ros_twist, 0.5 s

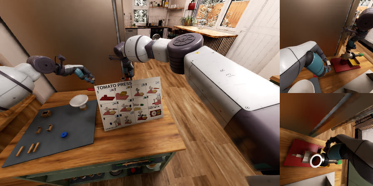R 906 -44 149, -48 -4 -88, 80 -44 -42, 0, tips 44 96 117, 41 136 150, 8 50 80. L 817 226 232, -6 -59 -81, -100 5 4, 4, tips 23 -41 152, 24 -76 154, 9 -56 78. Base. Head -10 41. Camera 215 -14 593, 75 -13 -65, -17 -99 0

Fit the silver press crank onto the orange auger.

right_twist: {linear: {x: 0.000, y: 0.000, z: 0.000}, angular: {x: 0.00, y: 0.00, z: 0.00}}
right_gripper: {position: 0.000}
right_thumb: {thumb_x: 0.000, thumb_y: 0.000, thumb_z: 0.000}
right_index: {index_x: 0.000, index_y: 0.000, index_z: 0.000}
right_middle: {middle_x: 0.000, middle_y: 0.000, middle_z: 0.000}
left_twist: {linear: {x: 0.123, y: -0.147, z: -0.122}, angular: {x: -0.51, y: 0.00, z: -0.05}}
left_gripper: {position: 0.000}
left_thumb: {thumb_x: 0.000, thumb_y: 0.000, thumb_z: 0.000}
left_index: {index_x: 0.000, index_y: 0.000, index_z: 0.000}
left_middle: {middle_x: 0.000, middle_y: 0.000, middle_z: 0.000}
cmd_vel: {linear: {x: 0.000, y: 0.000}, angular: {z: 0.000}}
head: {pan: 0.00, tilt: 0.00}
